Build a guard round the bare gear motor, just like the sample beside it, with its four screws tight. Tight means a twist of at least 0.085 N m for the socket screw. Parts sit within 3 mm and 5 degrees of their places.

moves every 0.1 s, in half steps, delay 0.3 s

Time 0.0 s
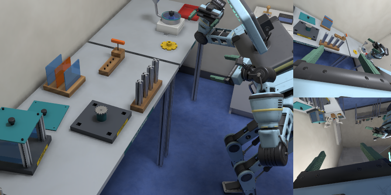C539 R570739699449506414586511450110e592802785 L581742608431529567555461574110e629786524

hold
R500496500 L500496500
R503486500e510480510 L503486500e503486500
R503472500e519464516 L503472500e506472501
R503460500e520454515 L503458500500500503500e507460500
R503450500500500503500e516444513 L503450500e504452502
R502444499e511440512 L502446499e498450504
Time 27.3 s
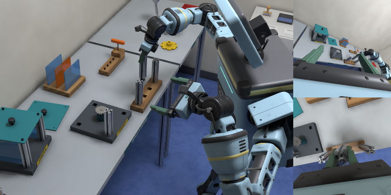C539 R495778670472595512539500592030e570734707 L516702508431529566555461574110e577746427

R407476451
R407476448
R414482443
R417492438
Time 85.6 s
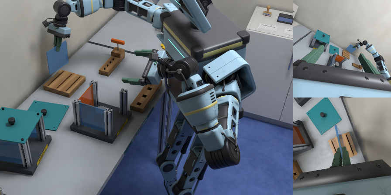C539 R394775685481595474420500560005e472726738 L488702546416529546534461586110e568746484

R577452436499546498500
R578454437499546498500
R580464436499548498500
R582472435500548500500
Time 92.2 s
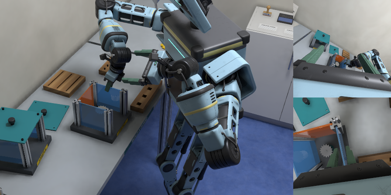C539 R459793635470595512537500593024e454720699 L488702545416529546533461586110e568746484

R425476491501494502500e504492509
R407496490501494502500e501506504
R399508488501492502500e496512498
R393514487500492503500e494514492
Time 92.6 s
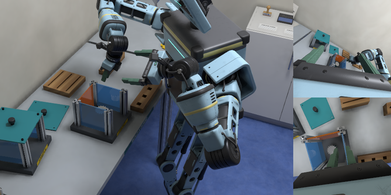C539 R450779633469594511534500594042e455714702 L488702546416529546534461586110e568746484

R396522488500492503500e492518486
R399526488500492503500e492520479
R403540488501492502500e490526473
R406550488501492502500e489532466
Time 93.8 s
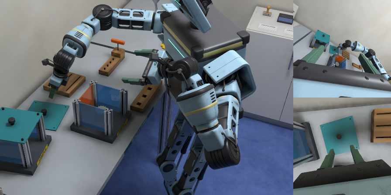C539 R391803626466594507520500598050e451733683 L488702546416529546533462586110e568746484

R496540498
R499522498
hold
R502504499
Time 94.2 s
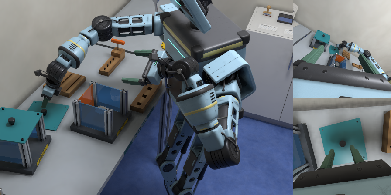C539 R385816625465594506518500598050e451741677 L488702545416529546533461586110e568746484

hold
hold
R498502501
R498506501
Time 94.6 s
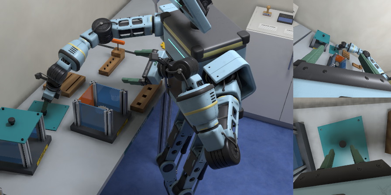C539 R385818625465593506518500598050e451742677 L488702545416529546533461586110e568746484

R496512501
R494516502
R492520503
R491522504
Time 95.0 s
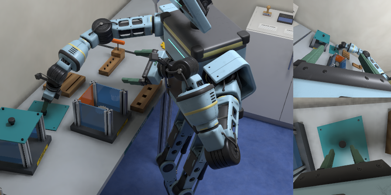C539 R384819625465593506518500598050e452743676 L488702546416529546533461586110e568746484

R490522502
R491522501
R492524503
R491522504
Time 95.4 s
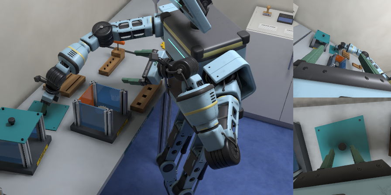C539 R382823626465593506518500598050e452746674 L488702546416529546533461586110e568746484

R491522501
R493518500
R494512502
R497508502
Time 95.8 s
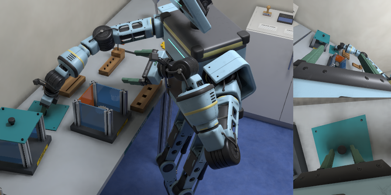C539 R381829626465593506518500598050e453750671 L488702546416529546533461586110e568746484

hold
hold
R500500500500500500460
R498500501500500500460
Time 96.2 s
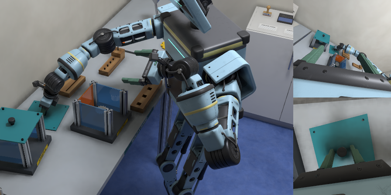C539 R380831626465593506518500598050e454752670 L488702546416529546533461586110e568746484

R500500500500500500460
R500500500500500500470
R500500500
hold
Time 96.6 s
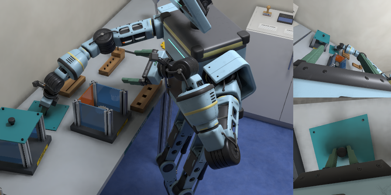C539 R380831626465593506518500598027e454752670 L488702545416529546533461586110e568746484

hold
R500488500
R500472500
R497442500e488458518
R500418500e487444524
R500400500e490440527
R500392500e493440525
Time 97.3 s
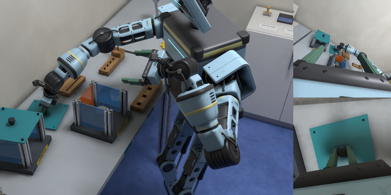C539 R380827626465593506518500598027e453748672 L488702545416529546533461586110e568746484

R504394499500498500500e496440525
R511398502500494500500e497442531
R528408505500486500500e500446549
R547422508500476500500e503452567
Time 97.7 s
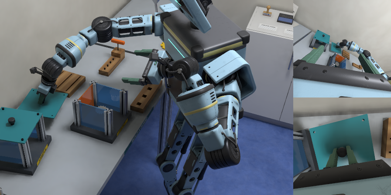C539 R380805626465593506518500598027e451734678 L488702546416529546534461586110e568746484

R570436512500462500500e510458584
R585444513499454498500e517464591
R594446515499450498500e522470590
R598452514502450499500e523478582
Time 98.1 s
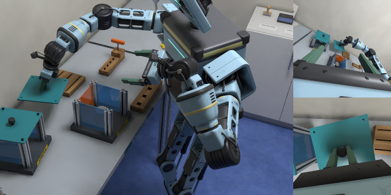C539 R387787628464593501504500600027e452724692 L488702545416529546534461586110e568746484

R598458507502450499500e524482569
R598464497500448500500e523486557
R597480481499446498500e517494537
R599498467500446497500e507500517
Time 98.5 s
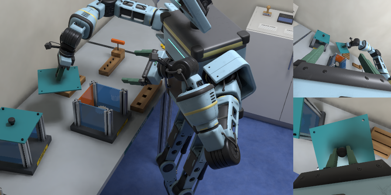C539 R407776631466593488467500595027e457718710 L488702546416529546534461586110e568746484

R600508454500444500500e501502502
R599514450500444500500e496504491
R596518449500446500500e492506481
R587524453499452498500e488510476
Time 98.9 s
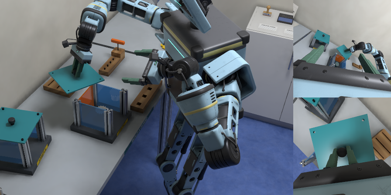C539 R428773627473593476433500574027e459718715 L488702546416529546534461586110e568746484

R566532466499464498500e489514478
R545538478500476500500e490518483
R522534489500488500500e495516489
R508526497e497512495
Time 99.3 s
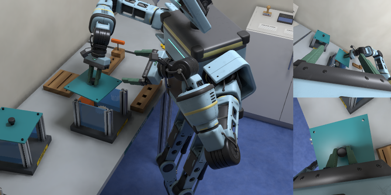C539 R448778616484593468410500544027e457720710 L488702545416529546533461586110e568746484

R500512500e500504500
R500504500500500500500
R500498500
hold
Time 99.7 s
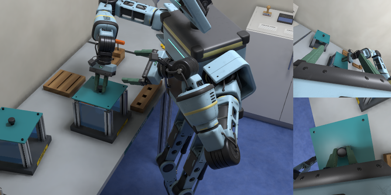C539 R452785614487593467407500537027e456723709 L488702546416529546533461586110e568746484

hold
hold
R500500500
R500502500
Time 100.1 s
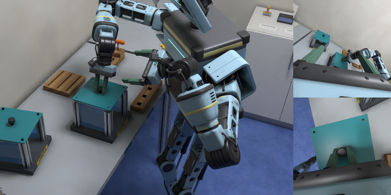C539 R452785614487593467407500537027e456723709 L488702545416529546533461586110e568746484

R498506501
R498508501
R498510501
R500508500
R500508500
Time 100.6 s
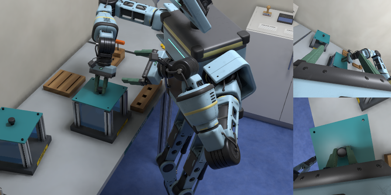C539 R452787614487593467407500537027e456723709 L488702545416529546533461586110e568746484

R500506500
R500504500
hold
hold
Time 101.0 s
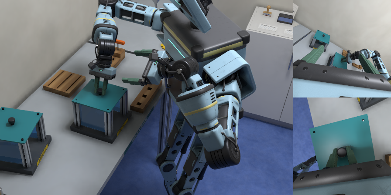C539 R452789614487593467407500537027e456724709 L488702545416529546533461586110e568746484

R500504500500500500517
hold
R500502500
hold
R500492500
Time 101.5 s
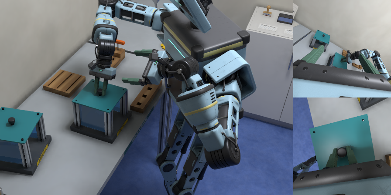C539 R452789614487593467407500537041e455725709 L488702545416529546533461586110e568746484

R500482500
R500460500
R500436500
R496422505500496500500
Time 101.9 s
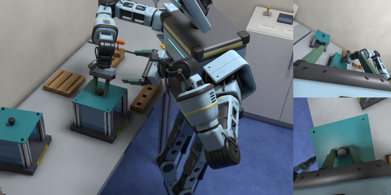C539 R452788614487593467407500537044e456724709 L488702545416529546533461586110e568746484

R486424515503490500500e512462516
R471440532506482501480
R454468549510470503500
R440488567512460504500
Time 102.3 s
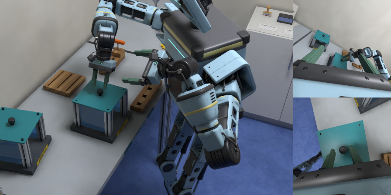C539 R451774615487593466406500535044e457717711 L488702545416529546534461586110e568746484

R434504576515454504500
R430508578515452504500
R429510580515450504500e512508524
R430510581513450505500e510504517
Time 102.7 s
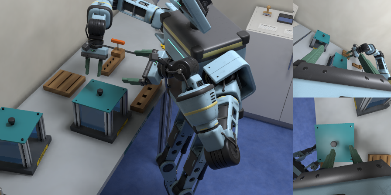C539 R441768627493595471401496511040e461718719 L488702545416529546534461586110e568746484

R430508581515452507500
R428510582516452506500
R427510581516450506500
R427510581516450506500
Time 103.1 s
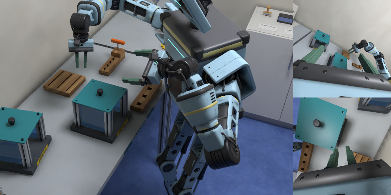C539 R425770644500598479404494474024e463720723 L488702545416529546534461586110e568746484

R427508581515450504500e495500489
R429506577513452505500e492496486
R435506571513456505500e491498484
R449506556511466505500
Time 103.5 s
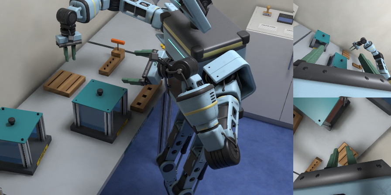C539 R410772661502600490419496441024e462722722 L488702545416529546533461586110e568746484

R465504537508476504500
R482500520505486504500
R493500507
R498500501
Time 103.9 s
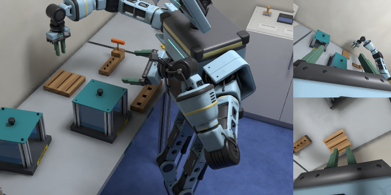C539 R397773675501600498440499420024e460722719 L488702545416529546533461586110e568746484

hold
hold
hold
B500501499
B500504493
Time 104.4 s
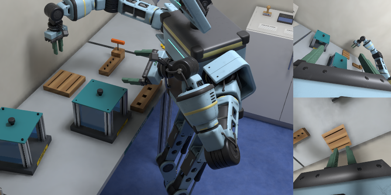C539 R396773677500600500443500418024e460722719 L488702545416529546533461586110e568746484

B501509481
B503515466
B504522453
B505527442
B506531433
